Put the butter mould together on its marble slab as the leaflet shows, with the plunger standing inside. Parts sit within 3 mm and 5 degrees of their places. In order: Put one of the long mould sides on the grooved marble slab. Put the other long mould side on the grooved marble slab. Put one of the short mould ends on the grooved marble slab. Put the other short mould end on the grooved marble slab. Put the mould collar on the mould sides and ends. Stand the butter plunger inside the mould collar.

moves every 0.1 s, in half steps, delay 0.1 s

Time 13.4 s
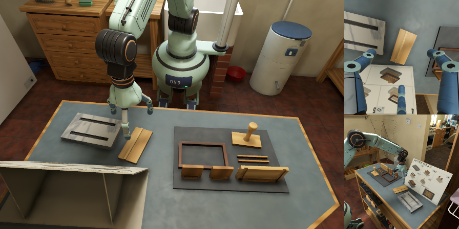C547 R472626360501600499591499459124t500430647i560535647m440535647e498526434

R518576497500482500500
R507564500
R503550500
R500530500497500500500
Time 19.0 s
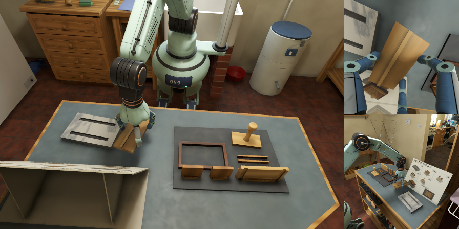C547 R475639362500600501592500462083t500441646i538524646m464524646e498530430

R528522557498530501500
R532534563498534501500
R521540542498522501500
R506538515501508502500
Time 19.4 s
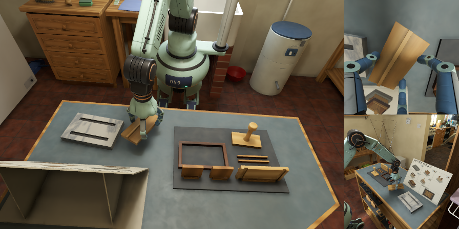C547 R480646372499600499584500445083t500441646i538524646m464524646e500525434

R501526502
hold
hold
hold
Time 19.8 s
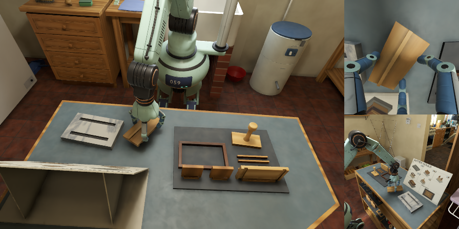C547 R480649372499600500583501445083t500441646i538524646m464524646e500527433

R500512497499500498500
R504524495500498497500
R504528495
R504526495
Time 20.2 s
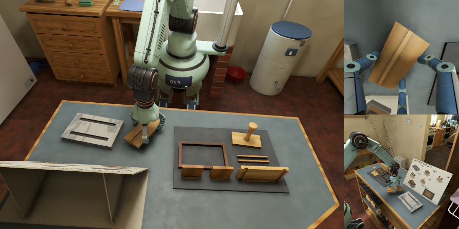C547 R480653371500600500584500445083t500441646i538524646m464524646e499529430

R503520498499500498500
R502514499t500513500i498495500m502491499
R500508500t500505500i500497500m501497500
Rt500499500i501500500m499500500
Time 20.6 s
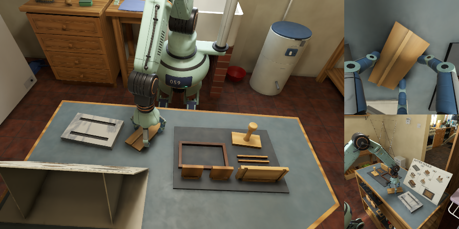C547 R481656371501600500584499446084t500439646i538525646m464524646e499531428

Rt500497500i503501500m497501500
Rt500495500i505502500m495502500
Rt500485500i521510500m476511500
Ri523511500m469514499
Rt500492500i517508500m468515497
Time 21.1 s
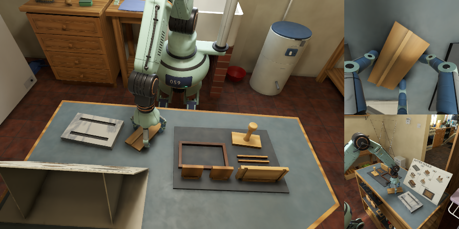C547 R481656371501600500584499446106t500429646i549530647m454528647e499531429

Rt500502500m479510495
Rt500505501i501500500m499500500
R500496500m508496502
R500484500t500502500
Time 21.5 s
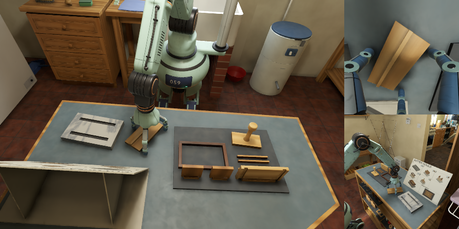C547 R481656371501600500584499445130t500429647i561536647m433538645e499531428

R500466500
R500450500t500501500m503498501
R500442500
R499448498
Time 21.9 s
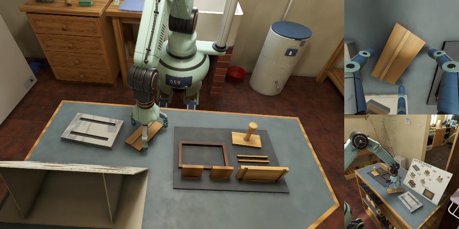C547 R481648371501600500584499445125t500430647i561536647m439535647e500526433

R499462498
R500482500
hold
hold
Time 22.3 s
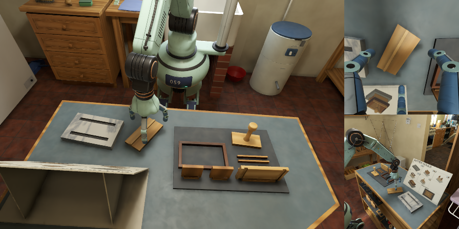C547 R481642371501600500584499445124t500430647i561536647m439535647e501524435

R500500500
Rt500494499i505503499m494504499
Rt500480494i517510494m483510494
Rt500467486i528516487m472517487
Rt500469483i529516483m471517483
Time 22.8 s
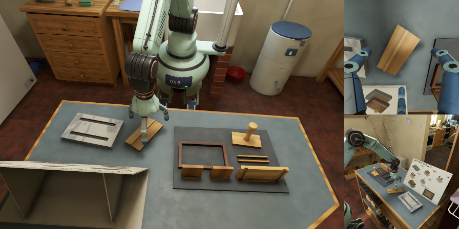C547 R481641371501600500584499445142t500405639i580547640m420547640e501524435

Ri520511486m479512486
Rt500490492
Rt500497496
hold
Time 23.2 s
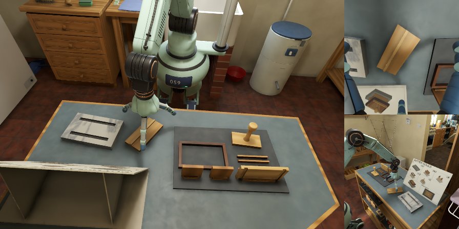C547 R481642371501600500584499445142t500391628i593554630m404555629e501524435

R500496500t500501500i501501499m501499500
R498478501
R495456504
R480432513502500503500
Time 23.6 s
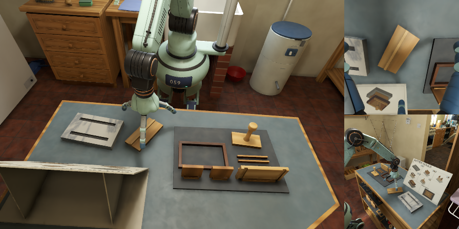C547 R480637371501600500584499445142t500392628i594554630m406554630e501522438

R462424523505500506500m499501499
R445470534507500510500
R437524540508502511500
R454562529506502508500
